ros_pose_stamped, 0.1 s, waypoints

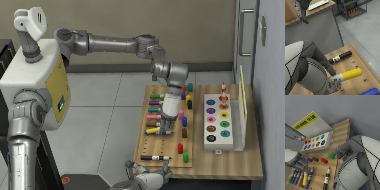R 521 -346 177, -27 91 -32, 93 16 -34, 104, tips 9 -10 133, 25 112 135, 6 113 135, -11 113 131. L 541 -73 86, -26 1 -97, -1 100 1, 5, tips 16 -35 135, 17 -66 136, 7 -48 78, -10 -43 68. Base. Camera 708 -1314 1269, -14 77 -63, 99 10 -10
right_pose: {position: {x: 0.5210, y: -0.3461, z: 0.1768}, orientation: {x: -0.596, y: -0.552, z: -0.256, w: 0.525}}
right_gripper: {position: 0.1037}
right_thumb: {thumb_x: 0.0088, thumb_y: -0.0100, thumb_z: 0.1331}
right_index: {index_x: 0.0249, index_y: 0.1123, index_z: 0.1349}
right_middle: {middle_x: 0.0065, middle_y: 0.1127, middle_z: 0.1353}
right_ring: {ring_x: -0.0114, ring_y: 0.1131, ring_z: 0.1313}
left_pose: {position: {x: 0.5411, y: -0.0734, z: 0.0862}, orientation: {x: 0.007, y: -0.992, z: -0.006, w: 0.129}}
left_gripper: {position: 0.0054}
left_thumb: {thumb_x: 0.0160, thumb_y: -0.0350, thumb_z: 0.1346}
left_index: {index_x: 0.0166, index_y: -0.0658, index_z: 0.1358}
left_middle: {middle_x: 0.0072, middle_y: -0.0475, middle_z: 0.0782}
left_ring: {ring_x: -0.0105, ring_y: -0.0435, ring_z: 0.0685}
base: {forward: 0.0000, left: 0.0000, turn_left: 0.000}

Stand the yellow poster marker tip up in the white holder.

right_pose: {position: {x: 0.5215, y: -0.3464, z: 0.1767}, orientation: {x: -0.599, y: -0.553, z: -0.257, w: 0.519}}
right_thumb: {thumb_x: 0.0088, thumb_y: -0.0099, thumb_z: 0.1331}
right_index: {index_x: 0.0249, index_y: 0.1122, index_z: 0.1349}
right_middle: {middle_x: 0.0065, middle_y: 0.1127, middle_z: 0.1354}
right_ring: {ring_x: -0.0114, ring_y: 0.1130, ring_z: 0.1314}
left_pose: {position: {x: 0.5890, y: -0.0487, z: 0.1199}, orientation: {x: 0.025, y: -0.999, z: -0.013, w: -0.023}}
left_gripper: {position: 0.0000}
left_thumb: {thumb_x: 0.0167, thumb_y: -0.0384, thumb_z: 0.1346}
left_index: {index_x: 0.0166, index_y: -0.0633, index_z: 0.1351}
left_middle: {middle_x: 0.0071, middle_y: -0.0474, middle_z: 0.0780}
left_ring: {ring_x: -0.0105, ring_y: -0.0435, ring_z: 0.0684}
base: {forward: -0.0006, left: -0.0002, turn_left: 0.000}
